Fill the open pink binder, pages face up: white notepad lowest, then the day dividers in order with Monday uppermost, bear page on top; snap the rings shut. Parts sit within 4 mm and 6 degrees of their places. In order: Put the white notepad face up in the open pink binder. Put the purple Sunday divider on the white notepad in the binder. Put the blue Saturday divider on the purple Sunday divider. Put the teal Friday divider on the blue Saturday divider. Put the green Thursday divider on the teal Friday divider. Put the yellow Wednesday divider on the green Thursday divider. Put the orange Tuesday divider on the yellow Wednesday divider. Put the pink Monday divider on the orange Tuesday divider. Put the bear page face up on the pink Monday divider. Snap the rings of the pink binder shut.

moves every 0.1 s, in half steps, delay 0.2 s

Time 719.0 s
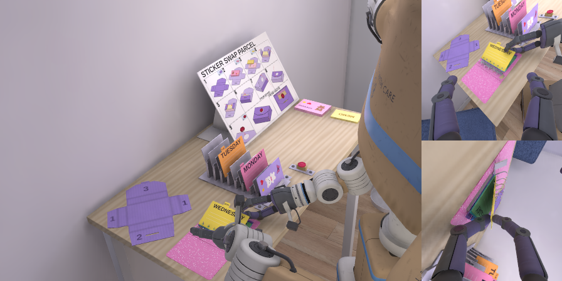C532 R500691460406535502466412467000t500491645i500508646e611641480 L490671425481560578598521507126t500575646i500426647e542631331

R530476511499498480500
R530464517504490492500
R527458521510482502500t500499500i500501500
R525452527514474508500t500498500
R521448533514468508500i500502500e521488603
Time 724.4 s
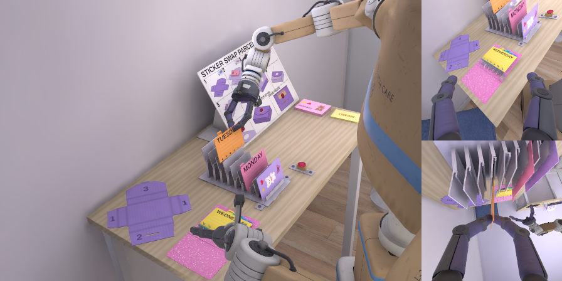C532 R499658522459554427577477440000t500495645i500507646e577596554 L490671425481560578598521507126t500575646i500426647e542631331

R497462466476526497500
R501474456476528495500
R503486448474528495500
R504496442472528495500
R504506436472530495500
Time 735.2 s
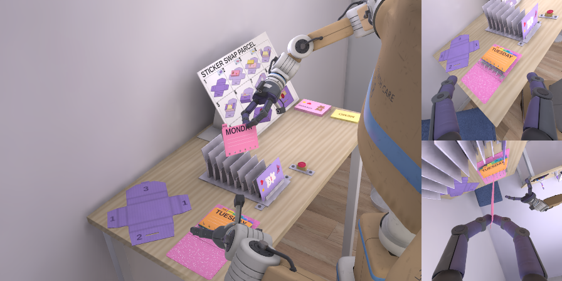C532 R509650506442535427562461432000t500494645i500506645e602599555 L490671425481560578598521507126t500575646i500426647e542631331

R488504444474530495500
R488512438474530495500
R488518436474528495500
R490524436474528495500
R490528436476528495500
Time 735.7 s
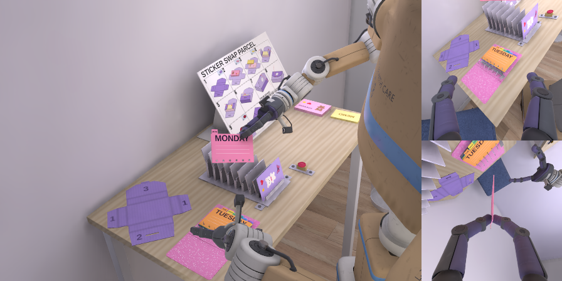C532 R505651492425522438540441430000t500494645i500506645e611614544 L490671425481560578598521507126t500575646i500426647e542631331

R492534436476528493500
R492538436474530493500
R492542440474530495500
R492546444474530495500
R495552450476528493500
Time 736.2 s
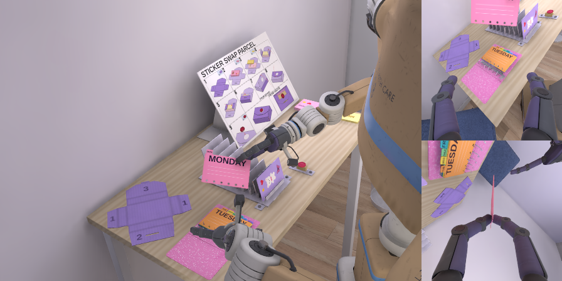C532 R502660476411514456519423439000t500494645i500506645e616632521 L490671425481560578598521507126t500575646i500426647e542631331

R497556456476528493500
R499560464474530493500
R501560472474530493500
R501560476474530493500
R501554480476528495500
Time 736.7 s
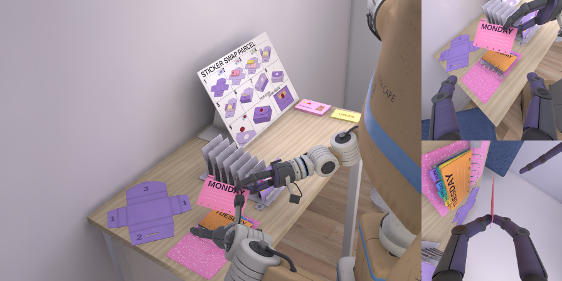C532 R500676464403511478499410457000t500494645i500506645e617639494 L490671425481560578598521507126t500575646i500426647e541631331

R502546486476526495500
R504534490480524495500
R504520496488514494500
R502506498
hold
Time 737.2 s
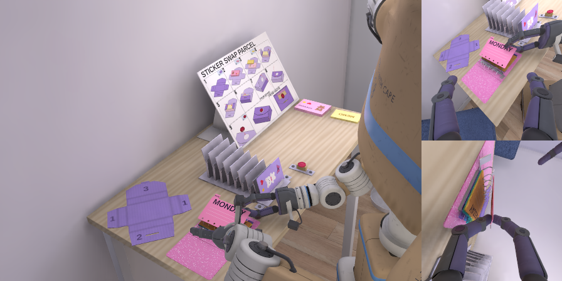C532 R500688460401514498487403478000t500494645i500506645e612640475 L490671425481560578598521507126t500575646i500426647e541631331

R502498502500502500500
R502498502
R502498502500500500500
hold
R502500500504500498500
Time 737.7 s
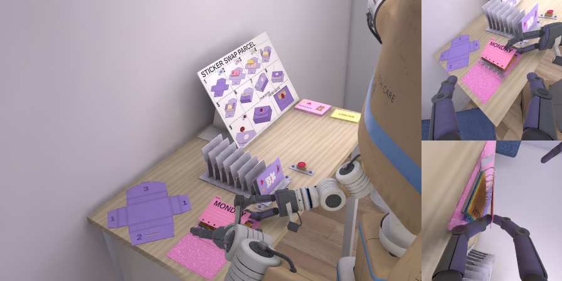C532 R500689461401514500486403479000t500494645i500506645e611640473 L490671425481560578598521507126t500575646i500426647e542631331

R502502498508502496500
R502502498508502496500
R500500498508502494500e496502504
R500500500510502494500
R500500500510500494500
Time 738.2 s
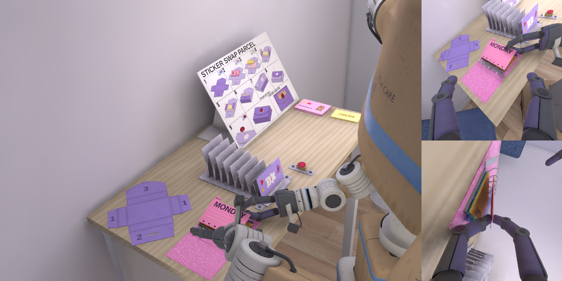C532 R500690460402517501483405474000t500494645i500506645e611640473 L490671425481560578598521507126t500575646i500426647e541631331

hold
R502498500502500498500
hold
hold
hold
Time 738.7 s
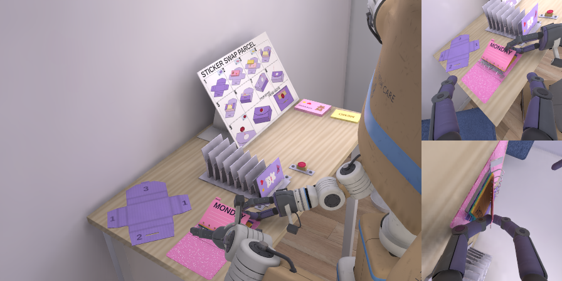C532 R500690460402521503479407469000t500494645i500506645e611640473 L490671425481560578598521507126t500575646i500426647e542631331

hold
R502498502
hold
hold
R502498502
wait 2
R500496500500500498500t500506497i500490496
R500494500500500492500t500500499i500499500
R500496500499500482500t500498500i500502500
R500498500499500472500t500498500i500502500
R506498502499500468500e508500506
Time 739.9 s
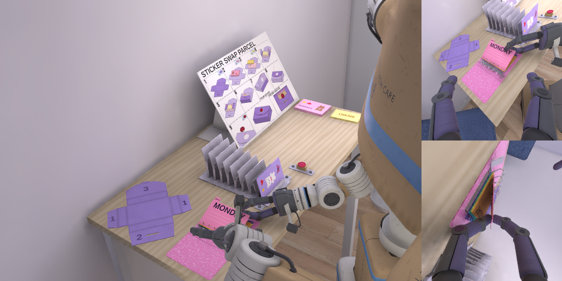C532 R500690460403524503476408469000t500493645i500507646e612640473 L490671425481560578598521507126t500575646i500426647e542631331

R516496506499500468500
R524488509499500472500
R530478509499498480500
R532474515506490492500i500501500
R533472523512480502500t500498500i500502500
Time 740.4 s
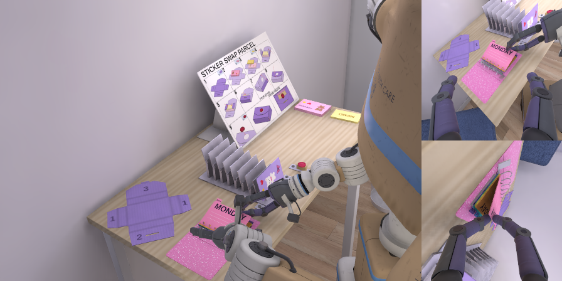C532 R502690461413549502453417470001t500491645i500509646e616639473 L490671425481560578598521507126t500575646i500426647e541631331

R533470527514472506500t500498501
R535470531516468508500t500498501
R533468533516466510500i500501501
R533468535516464508500t500499500
R531470537516464508500
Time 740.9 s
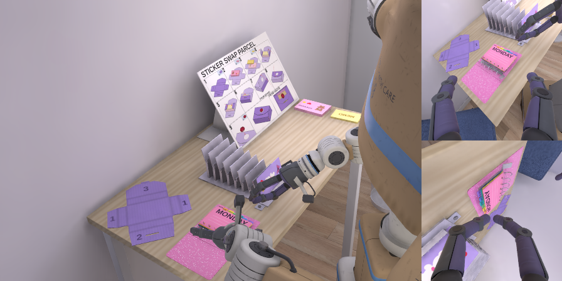C532 R511683467414550491459422453005t500489646i500510646e625637488 L490671425481560578598521507126t500575646i500426647e541631331

R529470539516464508500
R527472541516466508500
R527472543516466510500
R525474543516466510500
R521478543516464508500
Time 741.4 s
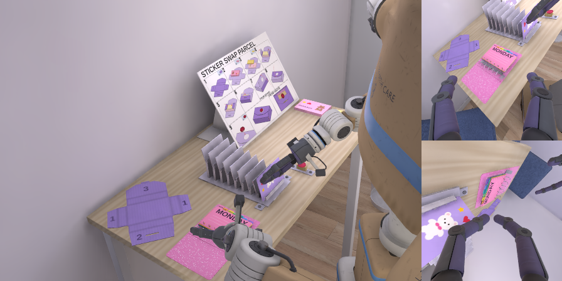C532 R519675477417548471483429432006t500488646i500511647e629628517 L490671425481560578598521507126t500575646i500426647e541631331

R519482545516464508500
R517484548516464508500
R515488546516466508500
R513492544516466508500
R511496542516466508500
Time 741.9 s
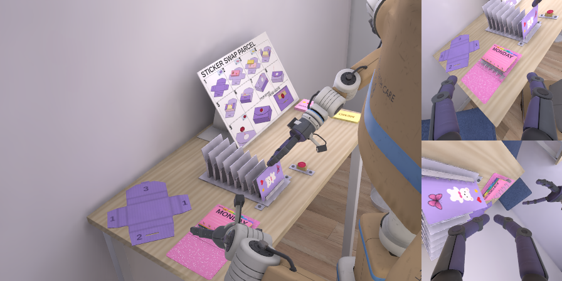C532 R525670489426548452513440421006t500488646i500511647e624612540 L490671425481560578598521507126t500575646i500426647e541631331

R509498542518466509500
R507502536518466507500
R507504532518466507500
R505508526516466508500
R503510520516466508500
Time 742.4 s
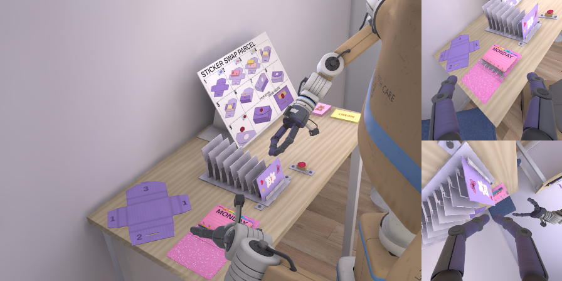C532 R528670500441551438542455422006t500488646i500511647e614600552 L490671425481560578598521507126t500575646i500426647e542631331

R498514514516468508500
R498520504514472506500
R496524490516472506500
R493526478516472506500
R493524476512480506500
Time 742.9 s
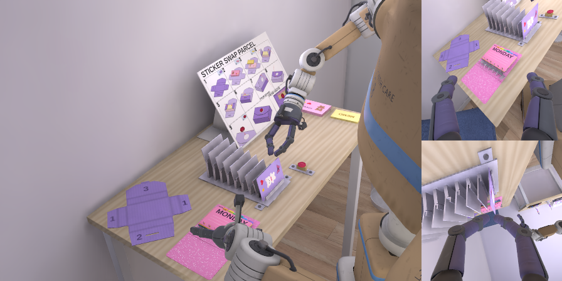C532 R528675505456557431567469432006t500488646i500511647e604599555 L490671425481560578598521507126t500575646i500426647e542631331

R497518482506492504500
R502508490
hold
hold
hold
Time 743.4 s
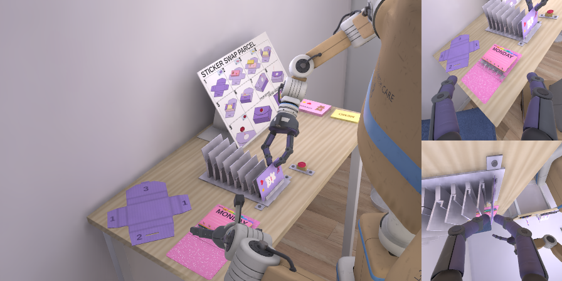C532 R527681501464561430577477440006t500488646i500511647e598605553 L490671425481560578598521507126t500575646i500426647e542631331

hold
hold
R502496496
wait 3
R504496496502500502500t500505500i500494500
hold
R504496496502500504500t500505500i500494499
Rt500501500i500498499
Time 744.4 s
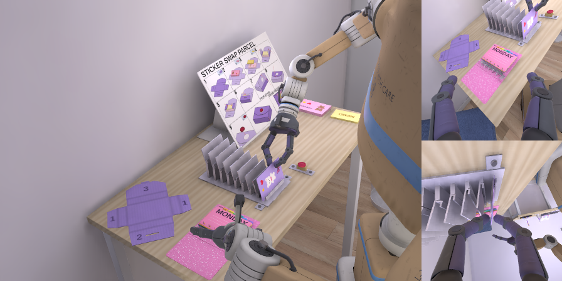C532 R527681500464561430577478440005t500489646i500510647e599604553 L490671425481560578598521507126t500575646i500426647e542631331

R504496498502500502500t500506497i500490495
R502494498502500502500t500511494i500482490
R500488498t500514492i500478487
R498476500t500513493i500479488
R494454506494502500500i500479489
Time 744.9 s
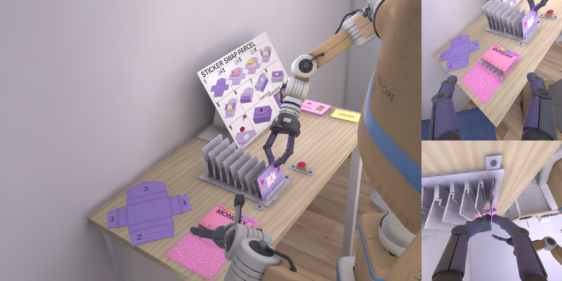C532 R527680500462562431577480440000t500493645i500506646e600604553 L490671425481560578598521507126t500575646i500426647e542631331

R490434506486504500500
R488436500484508500500
R486448492482516501500
R484464484480522499500
R483474478476526497500
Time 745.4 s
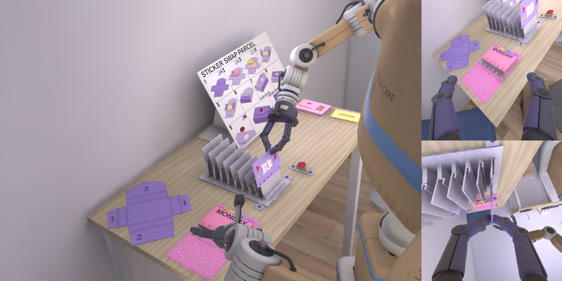C532 R525668501460556428575476439000t500494645i500506646e601597556 L490671425481560578598521507126t500575646i500426647e542631331

R481484473474530497500
R481492469474532497500
R481498465474530497500
R479504463474528497500
R479508459474530499500
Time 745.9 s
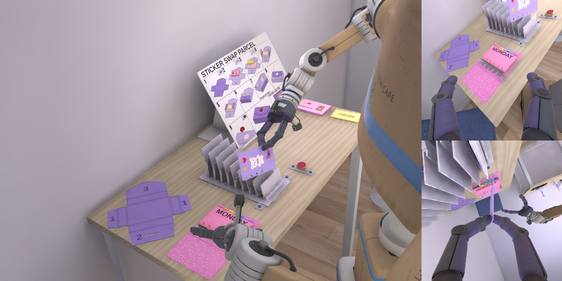C532 R519663496443542429558459429000t500493645i500505646e607603552 L490671425481560578598521507126t500575646i500426647e542631331

R479512459476530499500
R481516457476530497500
R479518457474530497500
R481522455474530497500
R479524455474530497500
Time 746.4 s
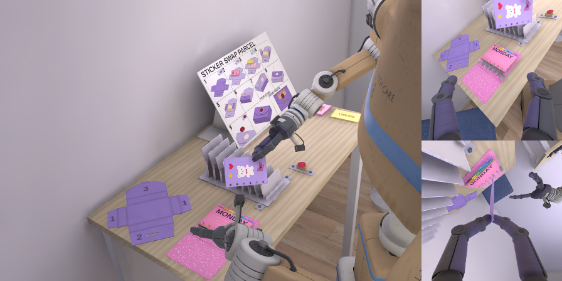C532 R512665486426528439537441428000t500493645i500505646e613619539 L490671425481560578598521507126t500575646i500426647e542631331

R481526455476530495500
R483526456476530497500
R483528458474530497500
R485528460474528497500
R487530462476528497500
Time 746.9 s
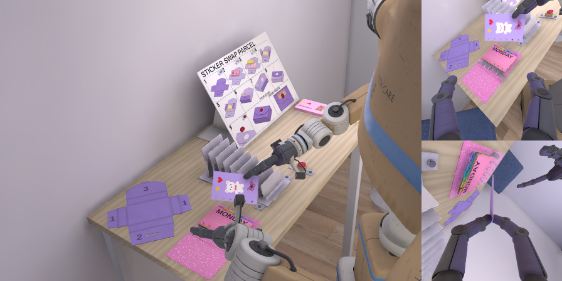C532 R506673474412518456515423438000t500493645i500505646e617633518 L490671425481560578598521507126t500575646i500426647e541631331

R487532466476530495500
R491532470476530495500
R493532472474530497500
R493530474474530497500
R495526478476530495500
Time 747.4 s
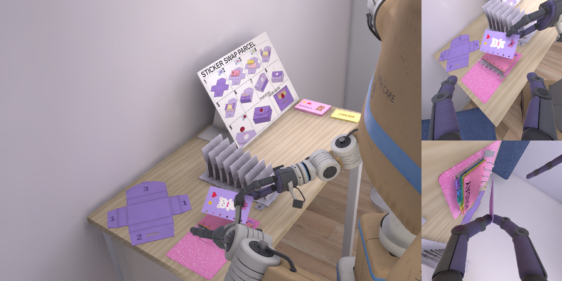C532 R502681466404514477498410456000t500493645i500505646e616640494 L490671425481560578598521507126t500575646i500426647e541631331

R496522484478526497500
R498516488482520497500
R500508492490512498500
hold
R502498502
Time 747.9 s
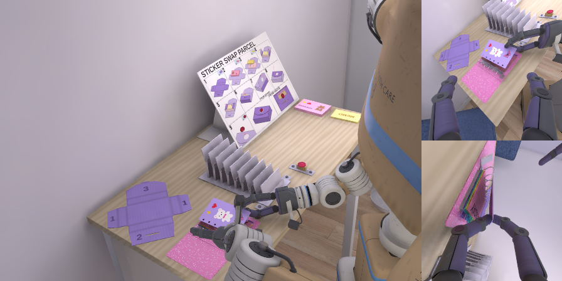C532 R500688461401514498487403478000t500493645i500505646e611640476 L490671425481560578598521507126t500575646i500426647e541631331

hold
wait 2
R502498502
R502498504
hold
hold
